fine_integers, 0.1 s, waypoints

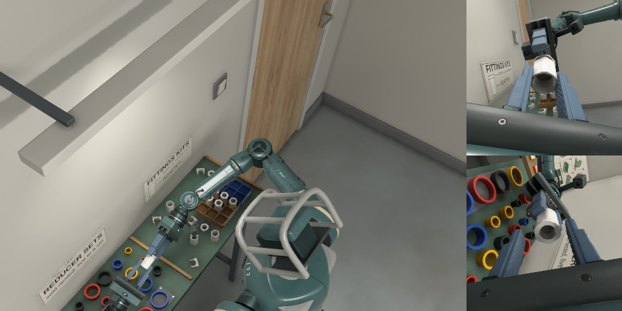R 443 102 212, 0 94 -35, 8 34 94, 52. L 444 150 199, -1 -94 34, -94 -11 -34, 29. Base. Camera -111 683 1764, 29 -55 -78, -83 -55 8
44307,10187,21235,-1023,-25372,-17699,5207,44383,14959,19922,7911,-11697,16439,2862,0,0,0

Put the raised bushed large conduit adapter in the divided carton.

44285,10237,21160,-1186,-25329,-17653,5207,44450,14906,19976,7878,-11732,16487,1894,-13,-3,0
